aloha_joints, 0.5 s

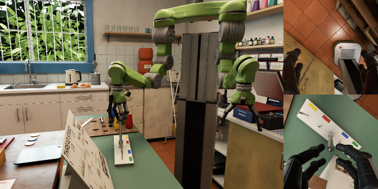R joints 10 -3 40 74 122 145 34, 492 -271 177, 0 0 -100, 20 98 0, 23, tips 19 -20 146, 18 19 147, -18 20 146, -18 -19 147. L joints 18 -39 64 90 64 -153 136, 358 288 207, 0 0 -100, 0 -100 0, 126, tips 18 74 147, 18 -74 147, -18 -74 147, -18 74 147. Torso joints 847. Base. Camera 1263 288 484, -86 -47 -18, -48 88 1
[0.315, -0.677, 1.110, 1.567, 1.115, -2.662, 2.371, 1.00, 0.018, 0.074, 0.147, 0.018, -0.074, 0.147, -0.018, -0.074, 0.147, -0.018, 0.074, 0.147, 0.177, -0.059, 0.700, 1.299, 2.137, 2.524, 0.587, 0.18, 0.019, -0.020, 0.146, 0.018, 0.019, 0.147, -0.018, 0.020, 0.146, -0.018, -0.019, 0.147, 0.847, 0.000, 0.000, 0.000]

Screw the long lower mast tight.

[0.315, -0.677, 1.110, 1.567, 1.115, -2.662, 2.371, 1.00, 0.018, 0.074, 0.147, 0.018, -0.074, 0.147, -0.018, -0.074, 0.147, -0.018, 0.074, 0.147, 0.141, -0.189, 0.917, 1.162, 2.220, 2.419, -0.314, 0.18, 0.019, -0.020, 0.146, 0.018, 0.020, 0.147, -0.018, 0.020, 0.146, -0.018, -0.019, 0.147, 0.848, 0.000, 0.000, 0.000]
